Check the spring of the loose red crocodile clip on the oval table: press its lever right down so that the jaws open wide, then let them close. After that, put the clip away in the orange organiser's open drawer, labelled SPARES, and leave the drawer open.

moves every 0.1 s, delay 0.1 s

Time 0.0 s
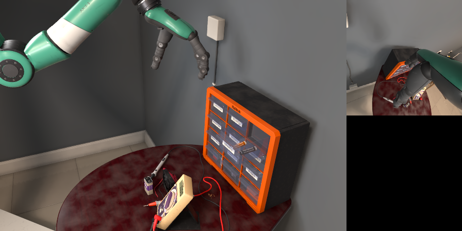C530 R503574447500600500593500462119t521486652i530630654m506630655

hold
Ri499500500m500498500
Ri497500500m500476498
Ri494500500m501446482
Ri493500499m502432454
Rm502450448
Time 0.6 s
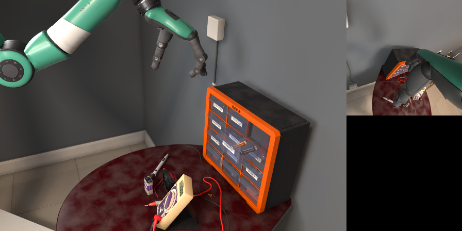C530 R503574447500600500593500462103t521486652i526629653m506591646

Rm502477461
hold
Rm501498492
Ri499499500m500499494
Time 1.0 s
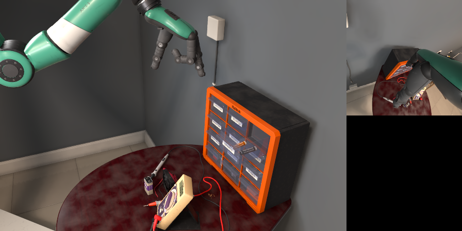C530 R503574447500600500593500462083t521486652i522625654m508555598

R499502498t500506501i499494500
R497505496500498500500t500511501i499489500m500500498
R495509493500496500500t500513501i500491499
R493512489500495500500t500513500
